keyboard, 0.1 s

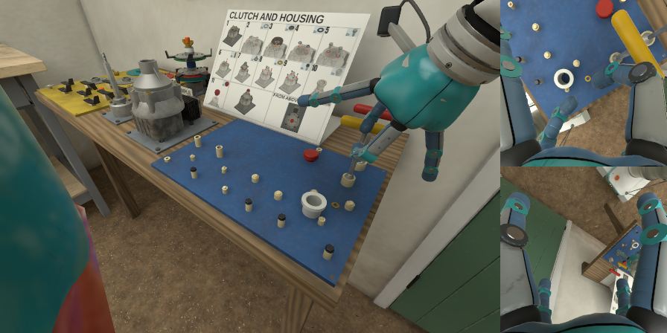R 394 -210 -61, 0 100 0, -68 0 73, 126, tips 0 -73 123, 72 0 123, 0 72 123, -72 0 123. L 148 153 258, -22 87 43, 49 -28 82, 25, tips 0 20 111, 92 0 112, 0 -18 111, -96 0 109. Base. Head 47 37. Camera 1091, 0 61 79, 100 0 0

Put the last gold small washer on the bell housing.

L> f4 k1 l1 x3
